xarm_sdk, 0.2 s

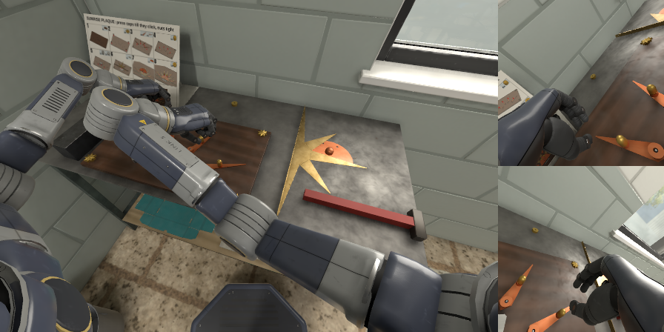R 507 127 151, 18 -17 -97, 67 -70 25, 19, tips 15 30 125, 24 64 126, 7 64 125, -10 40 66, -21 39 59. L 679 296 103, 17 -17 -97, -68 69 -24, 19, tips 15 -30 124, 23 -64 125, 6 -64 125, -10 -40 66, -21 -39 59. Base. Head 0 53. Camera 108 2 543, 60 0 -80, 0 -100 0
right.set_servo_cartesian([506.9, 127.4, 150.6, 165.6, -0.6, 44.3])
right.set_gripper_position(170)
right.move_thumb(15.1, 29.8, 124.6)
right.move_index(23.6, 63.7, 125.5)
right.move_middle(6.6, 64.3, 125.2)
right.move_ring(-10.2, 40.0, 65.8)
right.move_little(-21.1, 38.8, 59.4)
left.set_servo_cartesian([679.2, 296.1, 102.7, -166.2, 0.3, -135.4])
left.set_gripper_position(166)
left.move_thumb(15.3, -30.2, 124.1)
left.move_index(23.2, -64.0, 124.8)
left.move_middle(6.4, -64.0, 125.3)
left.move_ring(-9.7, -39.9, 65.9)
left.move_little(-21.4, -39.1, 59.5)
base.move(0.0, 0.0, 0.0)
head.move(0.0, 52.7)

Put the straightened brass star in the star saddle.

right.set_servo_cartesian([507.1, 127.4, 150.5, 165.6, -0.6, 44.3])
right.set_gripper_position(169)
right.move_thumb(15.0, 29.6, 123.8)
right.move_index(23.6, 63.4, 126.0)
right.move_ring(-10.3, 40.0, 65.5)
right.move_little(-21.5, 38.8, 59.1)
left.set_servo_cartesian([679.5, 295.9, 102.6, -166.2, 0.3, -135.4])
left.set_gripper_position(167)
left.move_thumb(15.4, -29.9, 124.2)
left.move_index(23.2, -64.1, 124.8)
left.move_middle(6.4, -63.7, 124.6)
left.move_little(-21.1, -39.4, 59.5)
base.move(-2.1, 28.2, -5.8)
